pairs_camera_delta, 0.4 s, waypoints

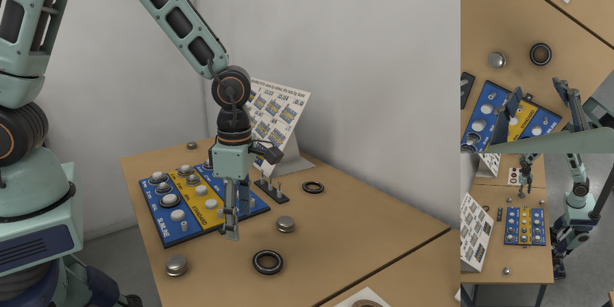R 19 140 587, 5 91 41, -32 40 -86, 78. Base. Camera 435, -6 -91 -40

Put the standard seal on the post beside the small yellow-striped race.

position x=+55 y=+40 z=-35 rotation rx=-0.4 ry=+0.2 rz=-0.4 | base forward=+0 left=+0 turn_left=+0.0
